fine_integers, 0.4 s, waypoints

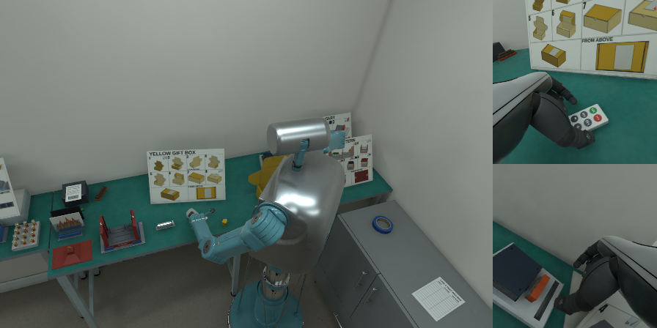R 262 -698 134, 3 -2 -100, 54 -84 3, 41, tips 15 8 124, 15 85 125, 6 44 74. L 479 -29 27, -11 -45 -88, -97 23 0, 38, tips 15 -11 124, 16 -83 125, 6 -44 74. Base. Camera -155 912 1472, 28 -68 -68, -90 -43 6
26195,-69820,13412,29917,8724,449,4131,1533,791,12430,1475,8485,12542,622,4358,7379,47930,-2929,2727,16914,-21445,4188,3779,1521,-1052,12431,1554,-8269,12540,623,-4392,7386,0,0,0

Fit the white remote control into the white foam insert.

26201,-69826,13404,29918,8725,451,4112,1524,741,12432,1470,8478,12545,624,4365,7374,47940,-2893,1243,16921,-21457,4186,3818,1526,-999,12440,1564,-8310,12549,624,-4392,7397,-5,-21,0
